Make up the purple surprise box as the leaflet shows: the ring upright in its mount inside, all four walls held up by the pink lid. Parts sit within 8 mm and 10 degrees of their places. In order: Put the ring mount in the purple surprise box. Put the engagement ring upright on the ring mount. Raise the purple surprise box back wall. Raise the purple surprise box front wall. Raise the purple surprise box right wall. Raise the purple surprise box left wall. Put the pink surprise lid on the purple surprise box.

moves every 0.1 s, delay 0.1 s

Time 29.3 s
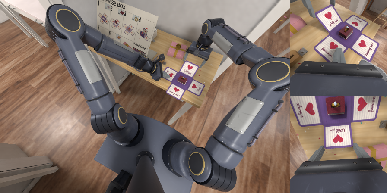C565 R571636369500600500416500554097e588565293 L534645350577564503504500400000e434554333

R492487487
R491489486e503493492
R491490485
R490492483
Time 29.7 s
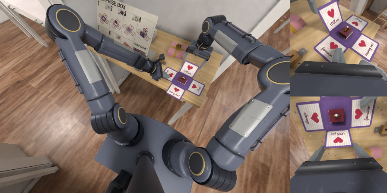C565 R568630364501600500416500554097e589560289 L534645350577564503504500400000e434554333

R489494482
R489496481
R489499481499500501500
R489502482
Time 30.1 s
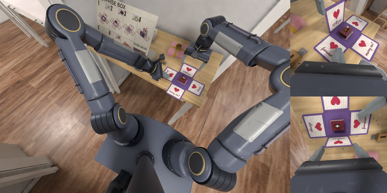C565 R563627356500600500416500554097e589555284 L534645351577564503504500400000e434553333

R490503483
R490505484
R491506485
R493506489
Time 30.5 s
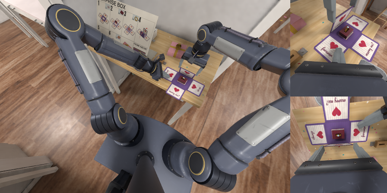C565 R559629349500600500416500554097e590551280 L534645351577564503504500400000e434553333

R495505491
R496505493
R497504495
R499502497
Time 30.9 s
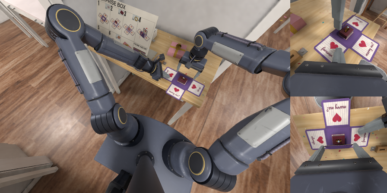C565 R556632346500600500416500554096e590550278 L534645351577564503504500400000e434553333

hold
hold
R500499499500500499514
hold
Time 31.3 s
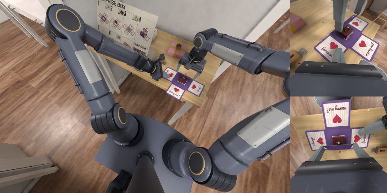C565 R556632345499600500416500554096e590550278 L534645351577564503504500400000e434554333

hold
hold
hold
hold
hold
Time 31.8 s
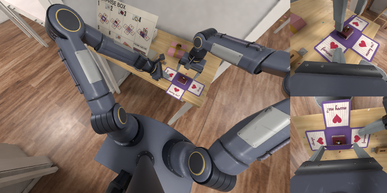C565 R556632345500600500416500554096e589550278 L534645351577564503504500400000e434554333

hold
hold
hold
R497501494
